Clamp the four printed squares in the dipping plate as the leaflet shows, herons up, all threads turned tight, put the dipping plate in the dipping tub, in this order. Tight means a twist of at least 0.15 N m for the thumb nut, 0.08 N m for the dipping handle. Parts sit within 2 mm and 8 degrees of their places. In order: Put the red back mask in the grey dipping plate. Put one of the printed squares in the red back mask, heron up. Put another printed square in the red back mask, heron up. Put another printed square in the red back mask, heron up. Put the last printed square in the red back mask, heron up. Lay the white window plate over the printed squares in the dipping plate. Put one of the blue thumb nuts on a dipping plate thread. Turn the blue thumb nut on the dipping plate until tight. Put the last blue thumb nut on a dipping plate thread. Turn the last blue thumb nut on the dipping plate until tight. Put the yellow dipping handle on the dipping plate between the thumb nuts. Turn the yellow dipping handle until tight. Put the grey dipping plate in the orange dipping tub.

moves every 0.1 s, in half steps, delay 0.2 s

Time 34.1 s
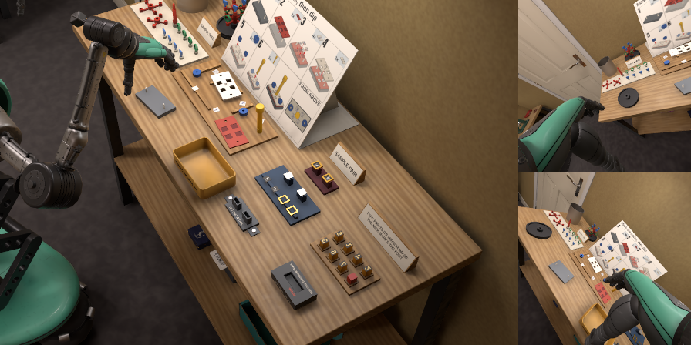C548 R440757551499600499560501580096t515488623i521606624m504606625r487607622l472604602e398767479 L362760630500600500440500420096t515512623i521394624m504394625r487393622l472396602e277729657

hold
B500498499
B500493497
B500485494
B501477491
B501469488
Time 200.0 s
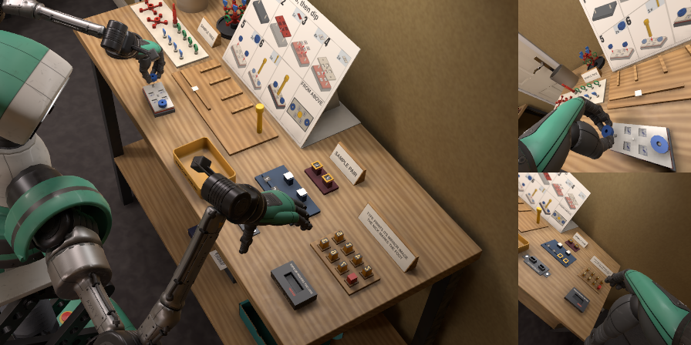C548 R509757441499600500580501560096t515488623i521606624m504606625r487607622l472604602e449767384 L433806612500600500449500414013t515468624i525440626m505439625r490458556l478459551e337745606

L498516492
L499518494
L501514497
L500512500
L498510501
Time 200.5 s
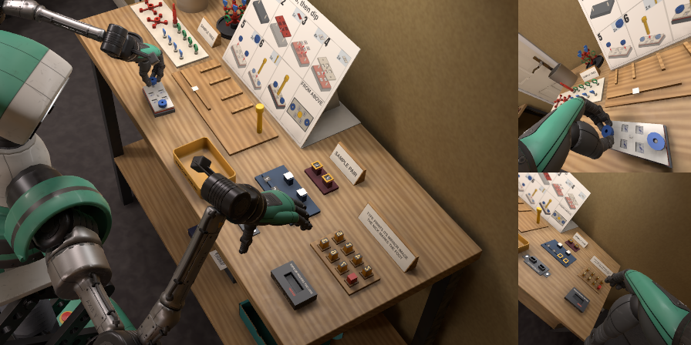C548 R509757441499600500580501560096t515488623i521606624m504606625r487607622l472604602e449767384 L433809611500600501449500414013t515468624i525440626m505439625r490458556l478459551e337746606

L498506501
hold
L499502498
hold
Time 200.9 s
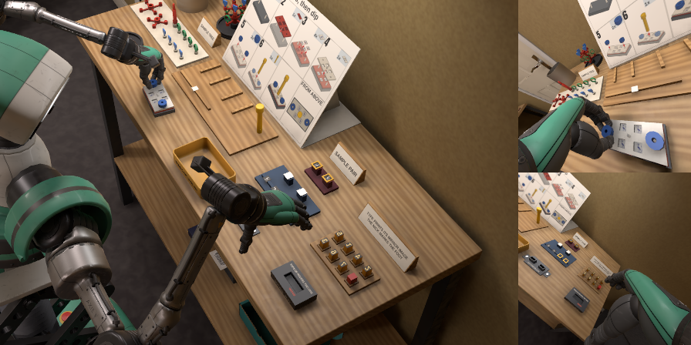C548 R509757441499600500580501560096t515488623i521606624m504606625r487607622l472604602e449767384 L433811611500600501449500414013t515468624i525440625m505439625r490458556l478459551e337747606

hold
L500506500t501482494i497510496m501508496r500499500
L500510500500508500500t501486496i497509497m501507497e495516503
L498512501498544501500t501488497i498507498m501506498
L498512501496584502500t501489497m500505498
L496512502496600502500i498506498
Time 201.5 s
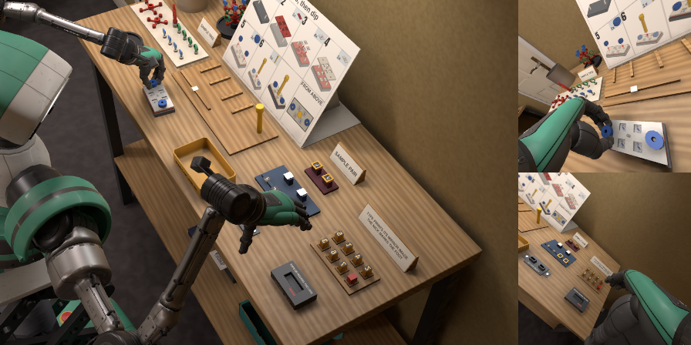C548 R509757441499600500580501560096t515488623i521606624m504606625r487607622l472604602e449767384 L433811611500600501445501417014t515469624i524440625m506439625r490457556l478459551e337748606

L495512503498598501500
L496512502498594501500
L497512504498590501500t501486496i498509497m500507498
L497512504498590501500t501483495i498510497m500508498
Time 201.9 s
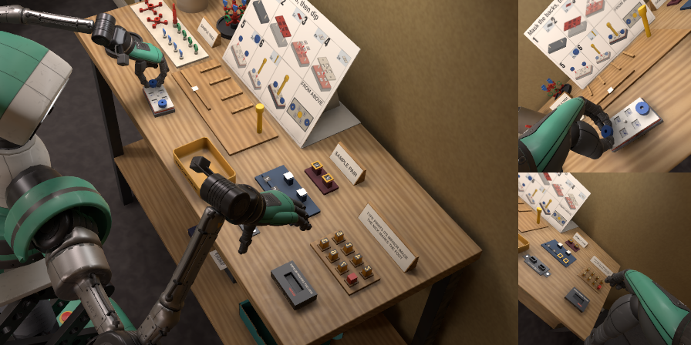C548 R508757441499600500580501560096t515488623i521606624m504606625r487607622l472604602e449767384 L433811611500600501405500469015t515469624i524440625m506439625r490457556l478459551e326754605

L497514504498592501500t501482495e533518509
L498514505496598502500e548520513
L498514505496604502500t501484495
L500514504496610502500t500486496i498509497m501506498
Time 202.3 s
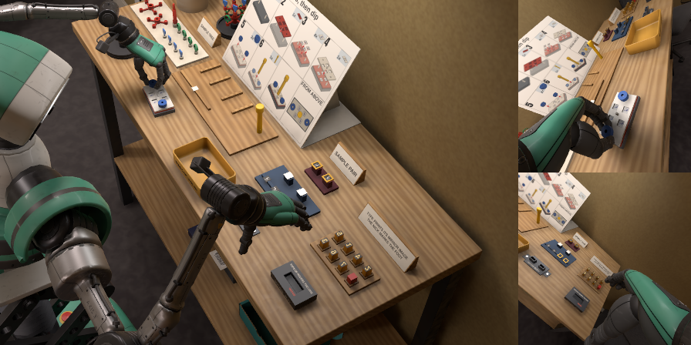C548 R508757441499600500580501560096t515488623i521606624m504606625r487607622l472604602e449767384 L433811611500600501405500532014t516469624i524440625m506439625r490457556l478459551e328757606

L502514504498614501500t500488496i499508497m501505498
L502516504498616501500t499489497i499508498e616504498
L502514504499616503500t499489497i498507498m500504499e618502488
L501514502499616503500t499487496i498508497m500505498e617500480
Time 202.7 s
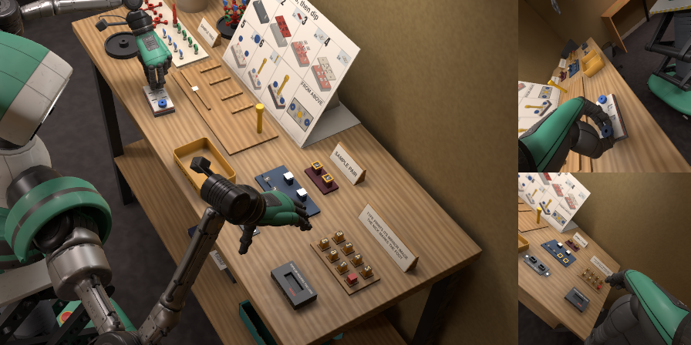C548 R508757441499600500580501560096t515488623i521606624m504606625r487607622l472604602e449767384 L433811612501600501454500589014t516469624i524440625m506439625r490457556l478459551e344759608

L503514501499616503500i498509497m500506498e609498473
L504514503499614503500t499486496e596498468
L504514500499614503500t500483495i498510497m500507498e582496468
L504512500499614503500t500482494e564474467
